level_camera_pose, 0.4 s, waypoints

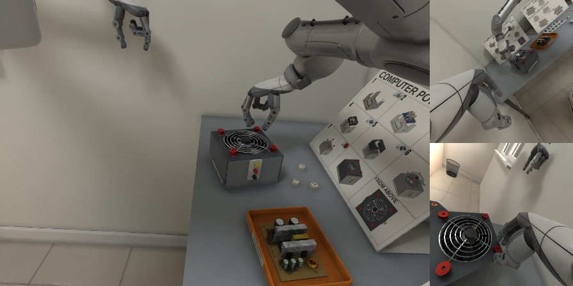R 141 323 676, -4 100 2, -86 -5 51, 25, tips 15 30 134, 25 71 136, 7 71 135, -11 43 72. L -225 166 832, 0 100 0, -100 0 9, 31, tips 13 -18 134, 16 -84 136, 7 -47 80, -11 -43 71. Base. Camera 438, 3 50 86, 100 -7 0
R535581419496600502414495551025t500500500i500500500m500500500r500500500 L444541458500600500400500509031t500500500i500500500m500500500r500500500 B500500500

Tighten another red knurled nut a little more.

R535582419496600502415495552022t500503500i500496500m500497500
